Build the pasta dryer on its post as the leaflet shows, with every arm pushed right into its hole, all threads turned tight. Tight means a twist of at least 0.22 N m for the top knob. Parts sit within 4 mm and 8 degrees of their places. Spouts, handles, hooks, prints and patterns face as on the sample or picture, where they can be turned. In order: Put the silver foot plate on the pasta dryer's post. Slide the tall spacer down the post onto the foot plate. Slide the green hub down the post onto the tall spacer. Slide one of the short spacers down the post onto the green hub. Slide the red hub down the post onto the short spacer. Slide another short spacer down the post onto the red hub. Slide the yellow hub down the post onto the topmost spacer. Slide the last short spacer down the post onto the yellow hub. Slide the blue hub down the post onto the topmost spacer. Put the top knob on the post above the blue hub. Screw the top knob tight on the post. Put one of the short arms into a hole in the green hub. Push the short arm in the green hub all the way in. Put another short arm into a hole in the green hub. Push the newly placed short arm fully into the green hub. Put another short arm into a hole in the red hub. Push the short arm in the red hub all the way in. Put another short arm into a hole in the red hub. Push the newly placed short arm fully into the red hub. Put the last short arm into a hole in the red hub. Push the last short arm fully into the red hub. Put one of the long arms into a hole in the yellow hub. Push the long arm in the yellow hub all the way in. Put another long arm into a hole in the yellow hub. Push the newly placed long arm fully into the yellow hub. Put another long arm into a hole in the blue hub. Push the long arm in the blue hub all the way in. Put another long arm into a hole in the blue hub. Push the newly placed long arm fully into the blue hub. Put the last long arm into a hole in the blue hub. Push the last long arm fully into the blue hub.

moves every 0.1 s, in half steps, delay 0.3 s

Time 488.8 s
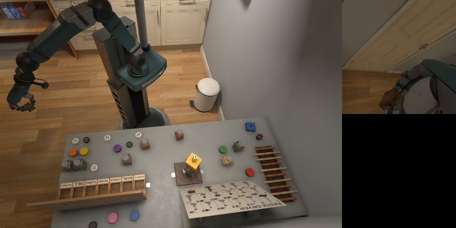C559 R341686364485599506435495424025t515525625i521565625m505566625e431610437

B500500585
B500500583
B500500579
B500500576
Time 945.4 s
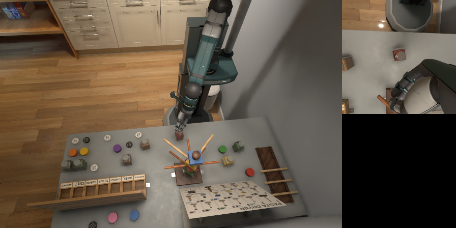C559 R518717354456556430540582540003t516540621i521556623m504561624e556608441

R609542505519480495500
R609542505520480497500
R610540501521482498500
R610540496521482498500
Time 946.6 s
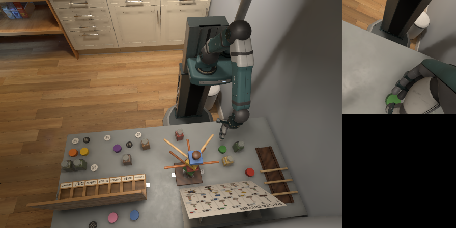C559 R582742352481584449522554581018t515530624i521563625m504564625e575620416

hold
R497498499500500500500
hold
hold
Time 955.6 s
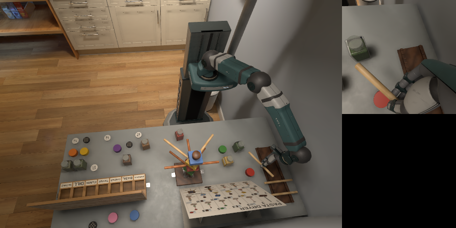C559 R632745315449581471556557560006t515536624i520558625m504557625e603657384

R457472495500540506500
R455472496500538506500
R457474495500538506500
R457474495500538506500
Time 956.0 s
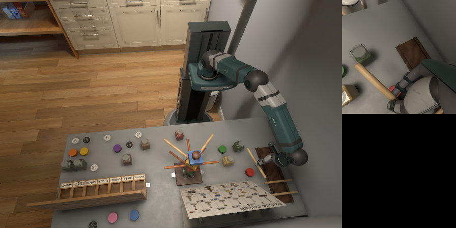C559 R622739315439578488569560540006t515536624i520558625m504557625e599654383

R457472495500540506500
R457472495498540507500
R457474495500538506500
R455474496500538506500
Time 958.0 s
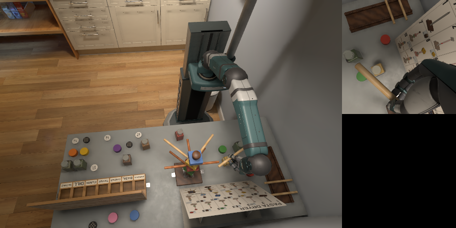C559 R577711313467565568541575448006t515536624i520558625m504557625e572647379

R472484500500524504500t500517493
R477484500501522504500
R476486499501522504500
R475486497501522504500
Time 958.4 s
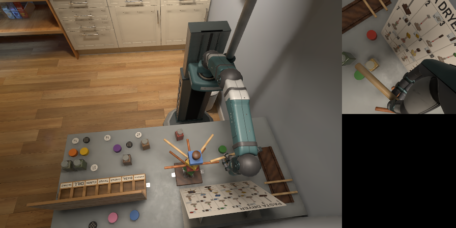C559 R569706313482563576523577441006t515536624i520558625m504557625e567647379

R476486499501520504500
hold
R496498501501504502500
hold
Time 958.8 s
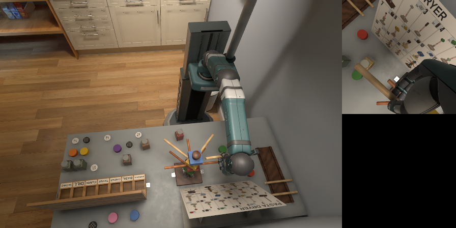C559 R564703313493562578511578439006t515536624i520558625m504558625e564648378

R500500500
R500498500500500500500
R498500501
R494500500506496498500
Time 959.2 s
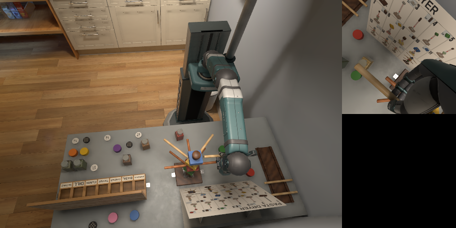C559 R562702313496562579507579439006t515536624i520558625m504558625e562648378

R487502501512492498500
R483502500507494497500
R483500500499498498500
R488496502
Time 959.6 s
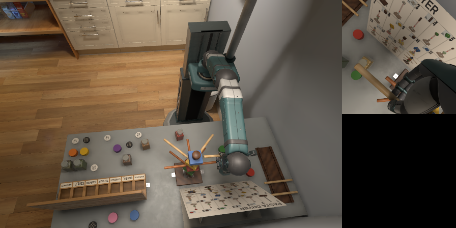C559 R562702313496561579507579440006t515536624i520558625m504558625e562649378

hold
hold
R493500498
R489500500497500499500
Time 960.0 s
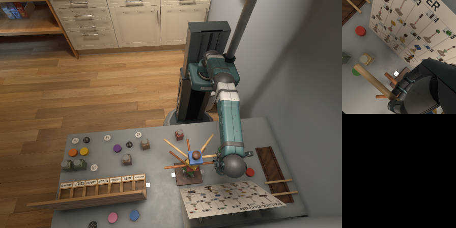C559 R559702313495559581510581442006t515536624i520558625m504558625e561652376

hold
R491500499
hold
hold
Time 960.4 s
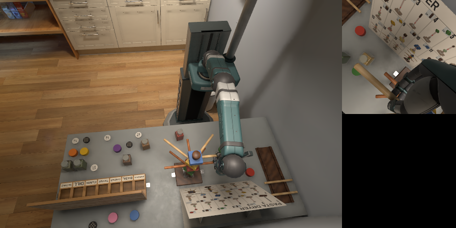C559 R558702313495559580510580441006t515536624i520558625m504558625e560651377

R493500498498500501500
R491500499
hold
R491500499t498516494i500489496m501493497
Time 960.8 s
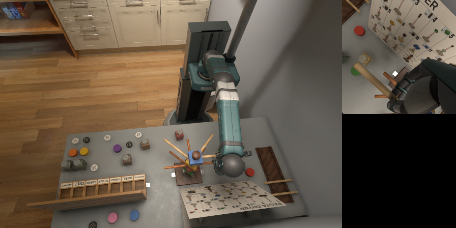C559 R558702313495560580510580441006t516536624i520558625m504558625e560651377

hold
hold
R494500500498500501500
R493500498
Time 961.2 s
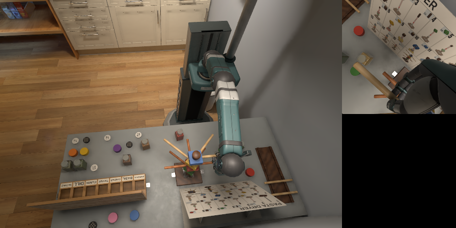C559 R557702313495560580510580440006t517536624i520558625m504558625e560650377

hold
hold
hold
R494500500
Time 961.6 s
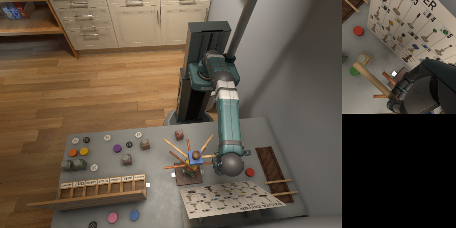C559 R557702313495561579510579440006t517536624i521558625m505558625e560650377

Rt496516494
Rt497512496i500492497m500495498
R496498500t499504499i500497499m500498499
R498498501t500499500i500501500m500501500
Rt500497500i499503500m500503500
R500500500t500496500i500504500m500504500
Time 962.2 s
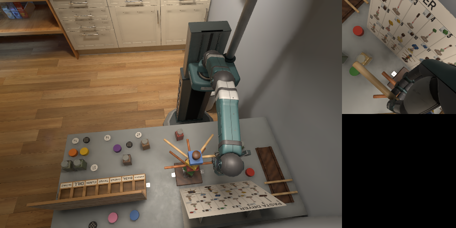C559 R557702313495561579510579440007t516536624i521558625m505558625e560650377

Ri500503500
Rm500503500
Rt499498500i500501500
Ri500501500
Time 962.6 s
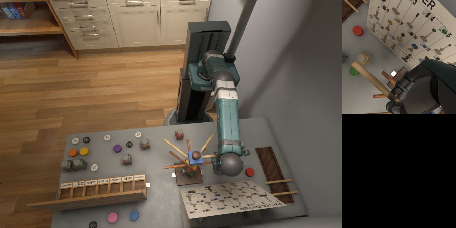C559 R556702313495561579510579440013t516533624i521561625m505561625e560650378

Ri500501500m500501500
Rt499499500
R501500502i500501500
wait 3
R522498502494498502500
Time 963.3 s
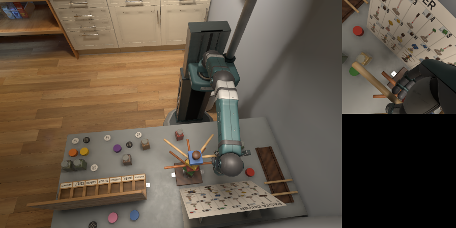C559 R557702313495561579510579440019t515530624i521564625m504564625e560650378

R543496505488498502500
R564494510484500504500
R571494511482502503500
R575494510482500503500
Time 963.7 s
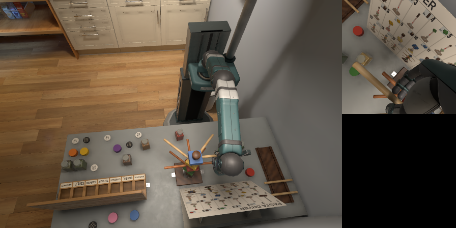C559 R558702313494562578510578439019t515530624i521564625m504564625e561648379

R575494510481500501500
R574494508481500501500
R568494510480500499500
R551492517485500499500
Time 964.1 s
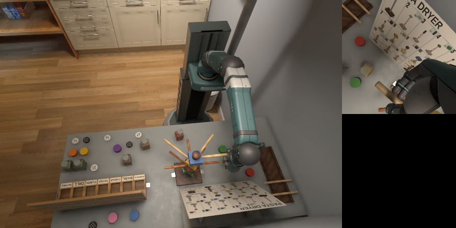C559 R572701315493571570509571430019t515530624i521564625m504564625e567636386

R531490525491500499500
R507488525
R491490521
R481494512
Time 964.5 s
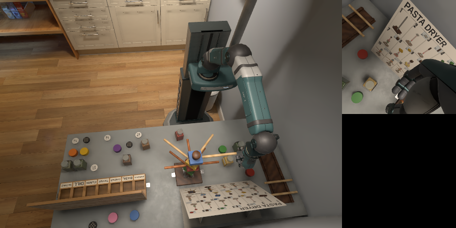C559 R586701317493579561509561422019t515530624i521564625m504564625e573628394

R478498504
R478500500
R476502499
R471502498
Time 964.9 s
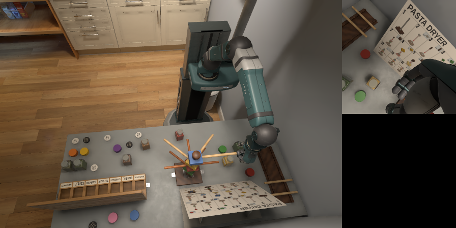C559 R585699321493580560509560421019t515530624i521564625m504564625e572624399

R466502496500502500500
R464502497
R464500497
R462500495m497500500
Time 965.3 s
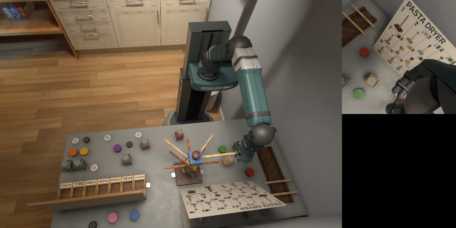C559 R583699321492580560510560421019t515530624i521564625m506564625e571623399

R457500495m496499500
R459502494499504498500m495497499
R461502494m494494499
Rm493493498
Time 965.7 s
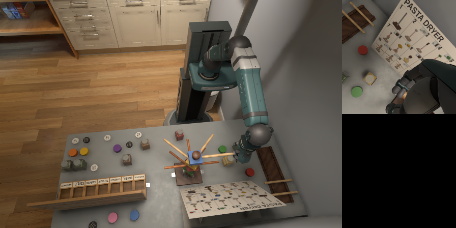C559 R580699321492580560510560421021t515530624i521564625m508567626e570623399

Rm493492498
Rm493491497
R454502492499504498500m493490497
R452502493499502496500
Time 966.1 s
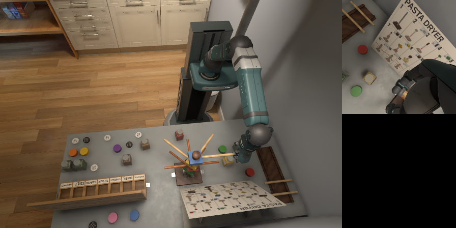C559 R580699321491580560510560421022t515530624i521564625m509569627e569623399

R450502492m494491497
Rm494492497
hold
R446504493m494496498
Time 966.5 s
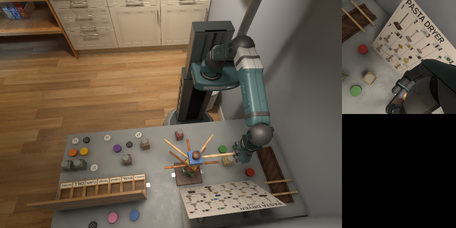C559 R580699321489580559511560421020t515530624i521564625m507565626e568624399

Rm495499499
Rm495501499
Rm495502500
R452504493501504491500m494503501
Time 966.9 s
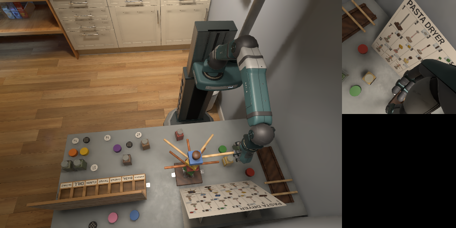C559 R581699321488580559511560421017t515530624i521564625m504559623e567624398

R463506493m494504502
R474508493501504491500m494505502
R483506494501504491500m494506503
R487506494499502492500m494507503
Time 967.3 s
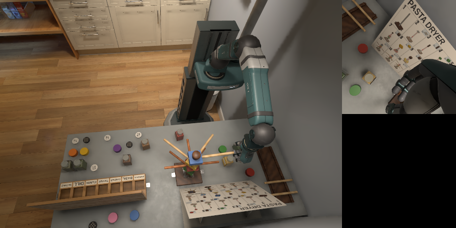C559 R581699321486580559511560421017t515530624i521564625m504559623e567624398

R492504497m494508503
R497502497m495508503
R502500499m495509503
R511496500m495509503
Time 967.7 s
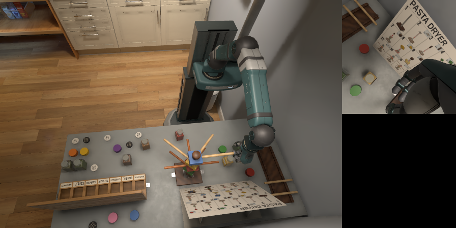C559 R582700320486580559514560421017t515530624i521564625m502560623e568624398

R519490499m496508503
R521474494m497506502
R517460487500502500500m499503501
R511454485m503498499
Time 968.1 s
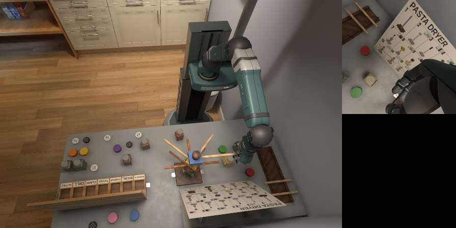C559 R582700320489580559515560421020t515530624i521564625m501565625e571624399

R510462488m504495498
R506478493m504495498
R501492497m503497499
hold
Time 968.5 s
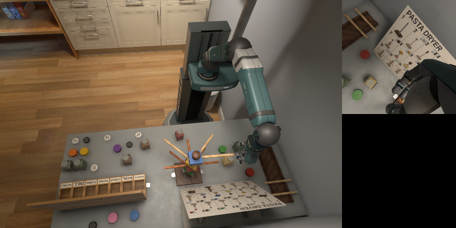C559 R585694319490580559514560421022t515530624i521564625m499570627e572625398

R497500499m501499500
R499504498t500499500i500501500
R512516493t500504499i500498499m500498499
R530532489496500500500t500499500i500501500m501500500
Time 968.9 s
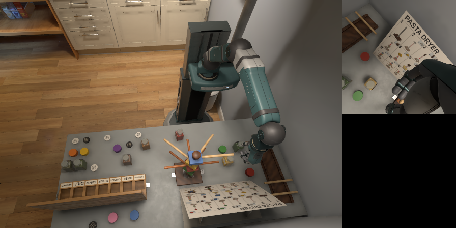C559 R586690317490580559514560421020t515530624i521564625m504565625e573625397

R547548484493500498500t501506499i500497500m500498500
R556556483491502499500t501511497i499493498m500496499
R562564478490502497500t502516495i499489497m500494498
R568570476490502497500t499496502i500502501m500501501
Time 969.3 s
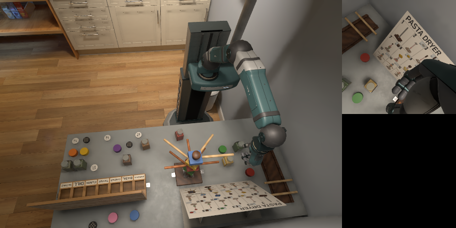C559 R589693316490581558514559420018t515531624i521564625m504564625e574627396

R572574475490502495500t499490503m500503501
R574576474488502496500
R574576476490502495500
R572576476490504495500
